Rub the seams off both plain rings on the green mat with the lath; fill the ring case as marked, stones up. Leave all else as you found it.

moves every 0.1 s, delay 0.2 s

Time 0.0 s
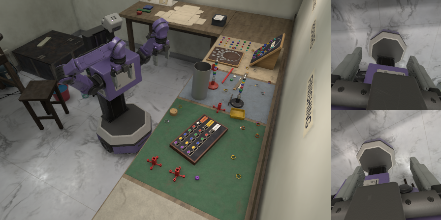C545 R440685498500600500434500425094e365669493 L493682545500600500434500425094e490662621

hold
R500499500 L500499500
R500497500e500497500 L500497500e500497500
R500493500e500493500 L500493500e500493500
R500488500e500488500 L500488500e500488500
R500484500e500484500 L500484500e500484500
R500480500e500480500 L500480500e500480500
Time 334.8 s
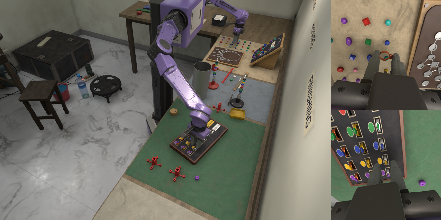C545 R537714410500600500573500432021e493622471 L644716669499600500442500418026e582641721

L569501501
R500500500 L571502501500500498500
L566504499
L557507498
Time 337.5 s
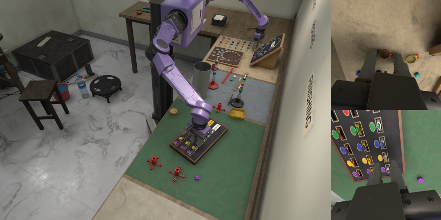C545 R537711410500600500573500432021e491622472 L685726668500600500442500418038e623620691

L501482501500523500500
L502489501500533500500
L502494502500540500500
L503495502500545500500
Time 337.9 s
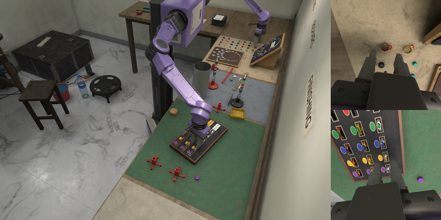C545 R537711410500600500573500432021e491622472 L685717668500600500433500426038e620617695

L503495502500547500500
L503495502500548500500e498506504
L503495502500548500500e498506504
L502496502500548500500e498506504
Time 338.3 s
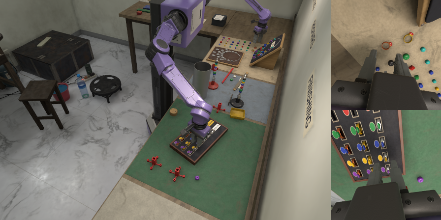C545 R537711410500600500573500432021e491622472 L686715669500600500406500466038e620618696

L502496502500547500500e498504503
L502496502500544500500e499503502
L502499501500536500500e500505501
L502503501500526500500
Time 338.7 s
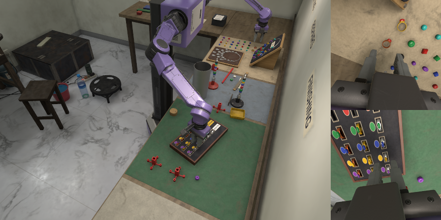C545 R537711410500600500573500432021e491622472 L687714669500600500402500521038e619619698

L501510501500516500500
L501517500
L500519500
L500516500
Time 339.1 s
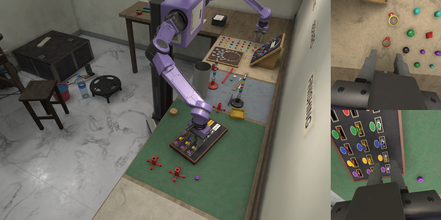C545 R537711410500600500573500432021e491622472 L688715670500600500415500553038e619621698

L500510500
hold
hold
hold
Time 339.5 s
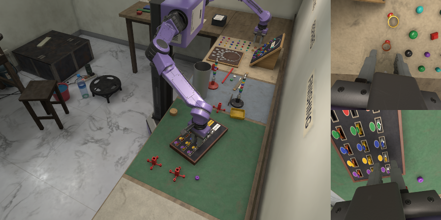C545 R537711410500600500573500432021e491622472 L688720670500600500417500555038e620622696

L500502501500501500491
L501504501500502500500
L501509502500503500500
L501514501
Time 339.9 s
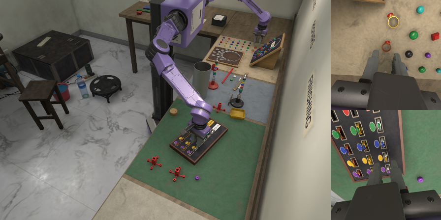C545 R537711410500600500573500432021e491622472 L688721670500600500417500556029e621623696

L501518501500502500500
L501518501
L500514500
L500509500
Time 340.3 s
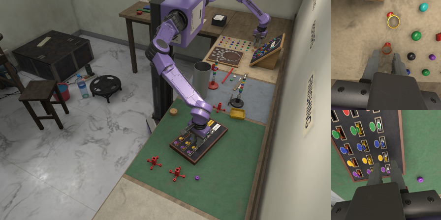C545 R537711410500600500573500432021e491622472 L688725670500600500418500558029e622624694

hold
hold
hold
L500500500500500500471
